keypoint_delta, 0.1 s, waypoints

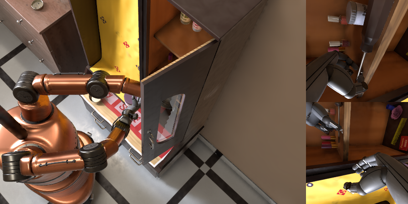R -35 1479 690, -2 -41 91, 65 69 33, 34, tips 13 16 105, 18 63 105, 3 63 106, -10 63 102. L 103 1471 710, -40 85 35, -65 1 -76, 8, tips 14 -24 91, 15 -54 91, 5 -37 62, -8 -34 56. Camera 2425, 2 92 39, 100 -3 0

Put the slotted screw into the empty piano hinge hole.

R501500500495497498501503501t500500500i500500500m500499499r500500500 L500505500504500504498500497t500500500i500500500m500501500r500500500
